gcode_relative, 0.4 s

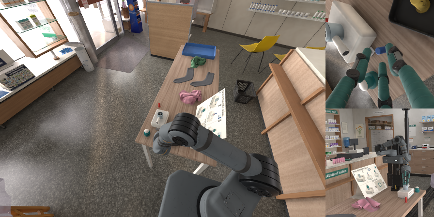R 413 319 67, 61 19 -77, -11 -94 -32, 34. Base. Camera 13 190 865, 61 18 -77, 29 -96 0

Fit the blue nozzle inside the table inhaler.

G91 G1 X23.0 Y7.5 Z-16.1
